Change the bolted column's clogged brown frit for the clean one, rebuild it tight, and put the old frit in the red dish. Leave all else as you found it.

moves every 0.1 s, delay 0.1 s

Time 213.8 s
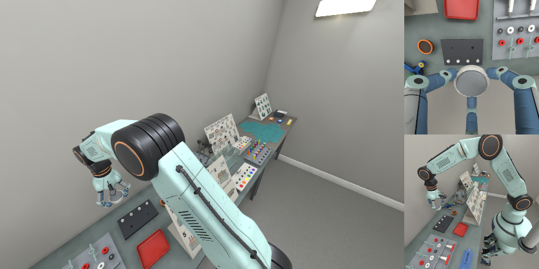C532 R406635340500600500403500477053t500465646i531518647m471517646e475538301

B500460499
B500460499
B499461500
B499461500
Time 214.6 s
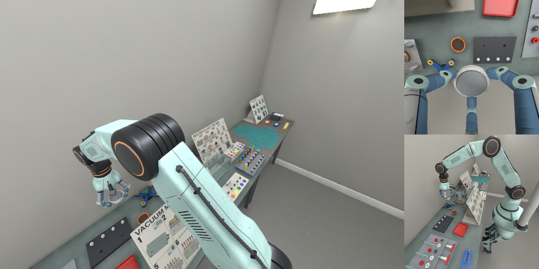C532 R406635340500600500403500477053t500465646i531518647m471517646e475538301

B500464499
B500465500
B500467500
B500468500
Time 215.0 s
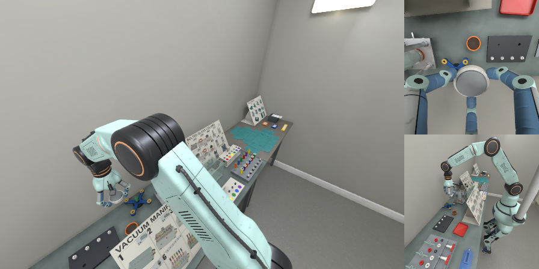C532 R406635340500600500403500477053t500465647i531518647m471516646e475538301

B500469500
B499471500
B499472499
B500473499
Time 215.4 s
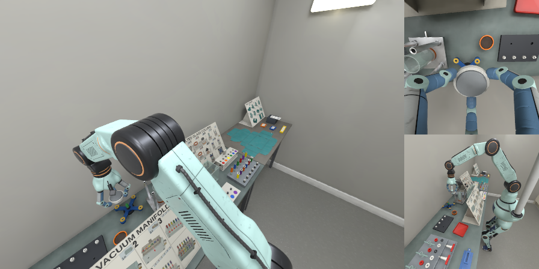C532 R406635340500600500403500477053t500465647i531518647m471516646e475538301

B500475500
B500477500
B500478500
B500480500
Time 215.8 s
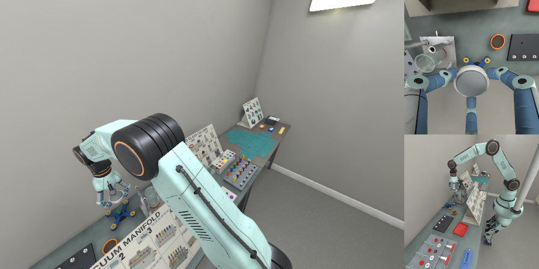C532 R406635340500600500403500477053t500465647i531518647m471516646e476538301

Ri489493496m509495497 B500482500
B500484500
B500485500
B500487500
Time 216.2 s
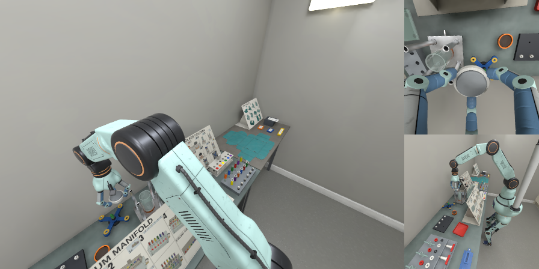C532 R406635340500600500403500477053t500465647i530518646m471517646e476538302

B500490500
B500492500
B500494500
B500496500
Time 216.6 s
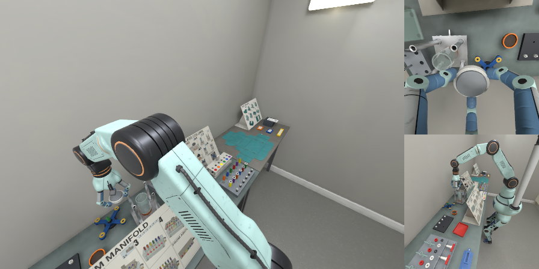C532 R406635340500600500403500477053t500465647i530518646m471517646e476538302

hold
hold
hold
R506504506
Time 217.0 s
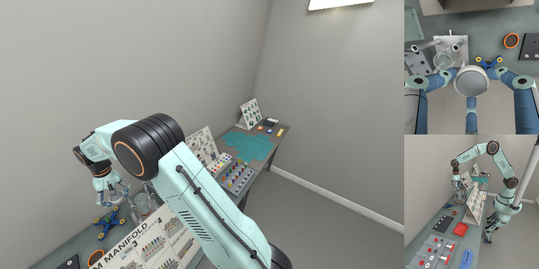C532 R406635340500600500403500477053t500465647i530518646m471517646e477538302

R513509514
R519514521
R523519525
R523521526
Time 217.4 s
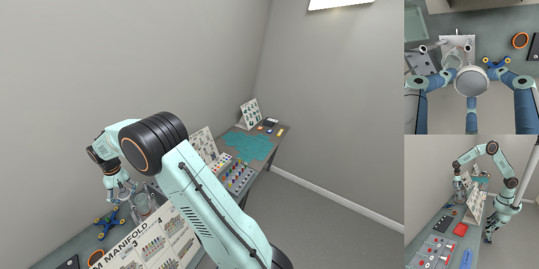C532 R412640347499600500403499477053t500465647i530518646m471517646e478539305

R522522524
R514521515
R506518506
R501511501
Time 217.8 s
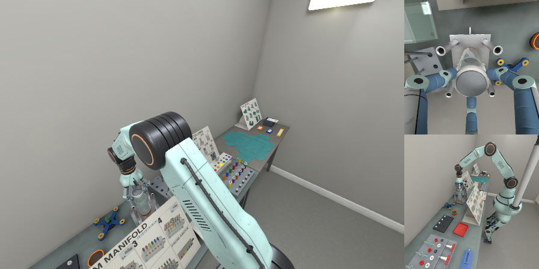C532 R420650355499600500403499477053t500465647i530518646m471517646e479541311

hold
hold
hold
Ri490492497m509496497
R500501500
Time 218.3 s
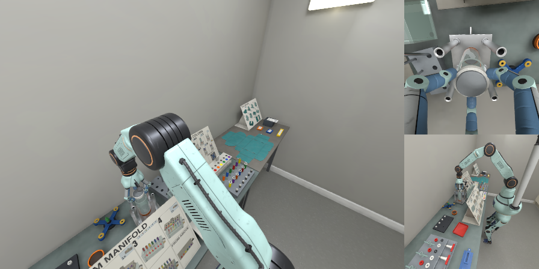C532 R420652356500600500403500477053t500465647i530518646m471517646e479542312

R501507500
R502513500
R501514500
R500511500
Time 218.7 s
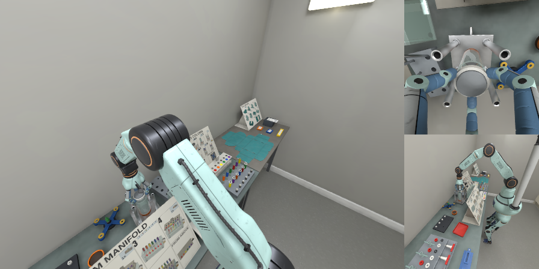C532 R420655356500600500403500477053t500465647i531517646m471517646e478543312

R501509500
R500507500
R500506500m507495498
R500505500
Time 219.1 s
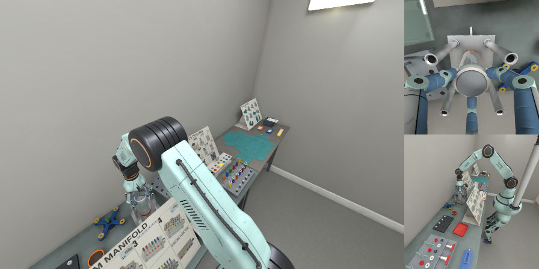C532 R420659356500600500403500477053t500465647i531517646m471517646e477545314

R500503500
hold
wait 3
R500500500t500505499i494496499m504497499
Rt500499500i499500500m501500500
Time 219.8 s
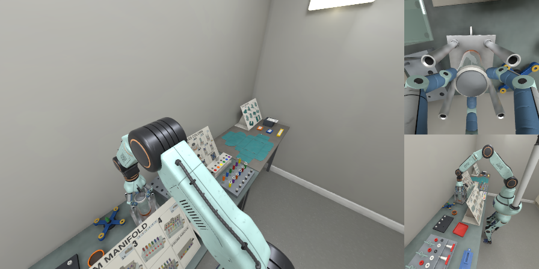C532 R420660356500600500403500477053t500465647i531517646m471517646e476546314

Rt500498500i502501500m498501500
Rt500496500i504502500m496502500
Rt500496500i504502500m496502500
Rm496502500
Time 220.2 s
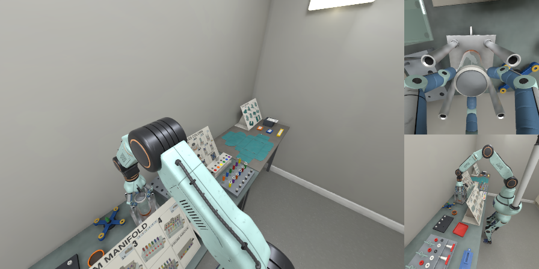C532 R420660356500600500403500477060t500462647i534519647m469518646e476546314

hold
Rm498501500
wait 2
R500494500
R500487500
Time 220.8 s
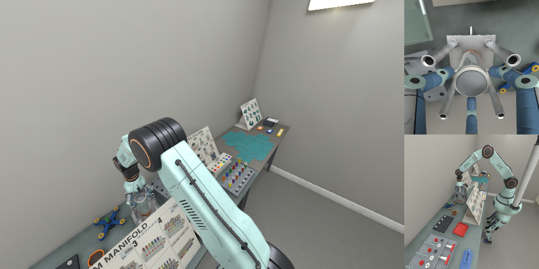C532 R420660356500600500403500477065t500459647i536520647m465520646e476545314

R499480499
R497475495500499500500t500498500i502501500m498501500
R489477484500497499500
R480482472500495499500m498501500
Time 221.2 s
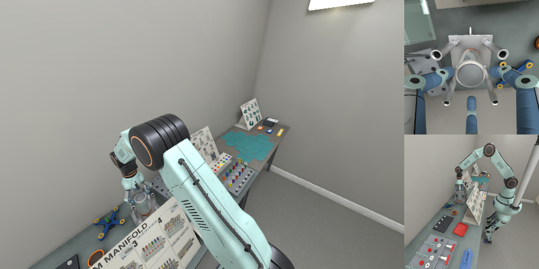C532 R420652355500600500403500476066t500459647i536520647m465520646e478542311

R474491463500494500500
R472498459500494500500
R471503459500494500500
R471507460499493500500
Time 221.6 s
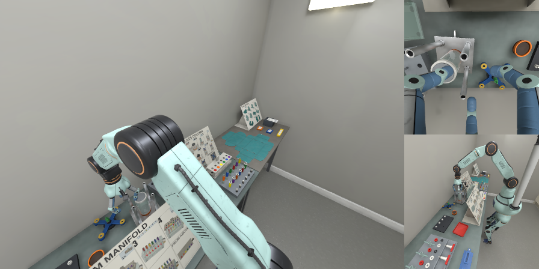C532 R409648340500600500405500468069t500458647i537521647m463521646e475541304

R473515462499493500500
R475523465500493501500
R477531467500493501500
R480534470500494500500
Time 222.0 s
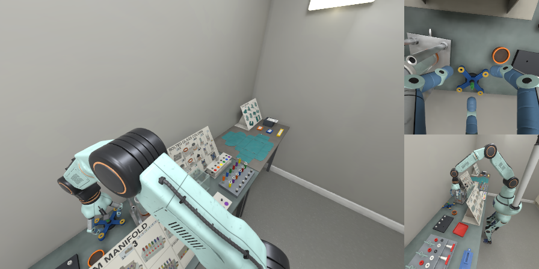C532 R397654323500600500409500458069t500458647i537521647m463521646e467546298

R480535471500494500500
R481535471499493501500
R482534474499493501500
R486531480500493501500
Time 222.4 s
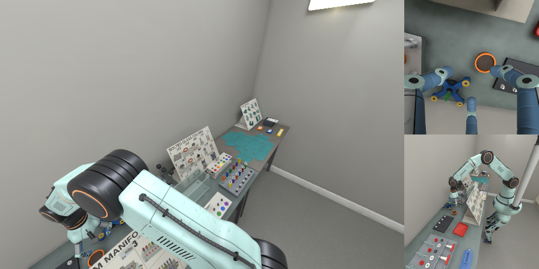C532 R388669310501600500414501450069t500458647i537521647m463521646e457556293

R491526488500493501500
R496520494500494500500
R499511498
hold
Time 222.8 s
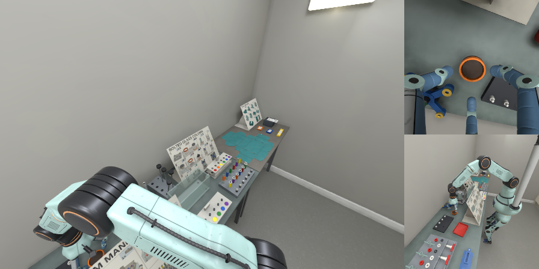C532 R384681304501600500419501441069t500458647i537521647m463521646e451565291

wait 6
R500500501
hold
hold
hold
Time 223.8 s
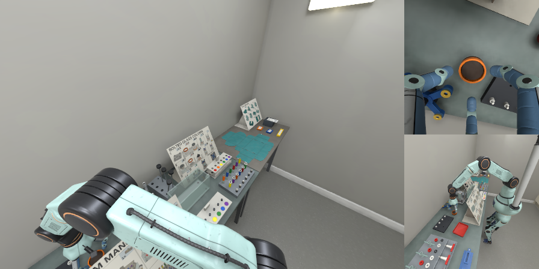C532 R384682304500600500419500441069t500458647i537521647m463521646e451565291

R500506499
R499513499
R498517500
R499518500
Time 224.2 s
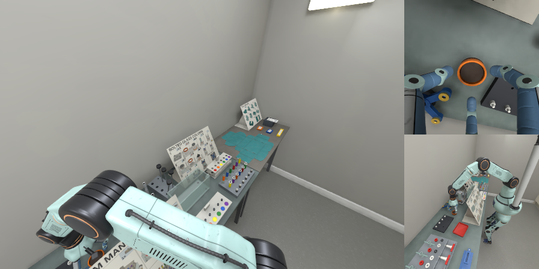C532 R384685304500600500419500441069t500458647i537521647m463521646e450567291

R500517500
R500515500
R500508500
hold
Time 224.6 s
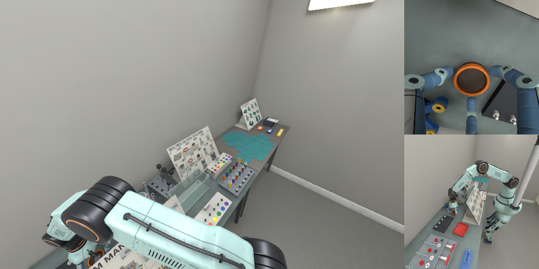C532 R384692304500600500419500441069t500458647i537521647m463521646e448572291

hold
R500500500t500505500i495498500m504498500
hold
Rt500505500i495498500m504498500
Rt500505500i495497500m504498500
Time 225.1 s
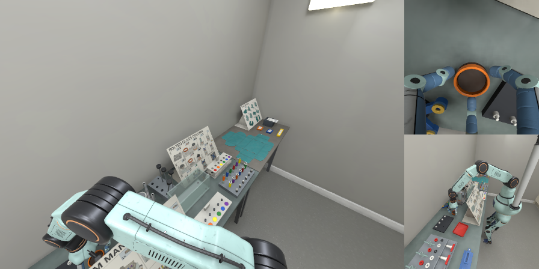C532 R384692304500600500419500441063t500461647i534520647m465520646e448573291

Rt500505500i495497500m504498500
Rt500501500i499499500m504498500
Rm504498500
Rm504497500
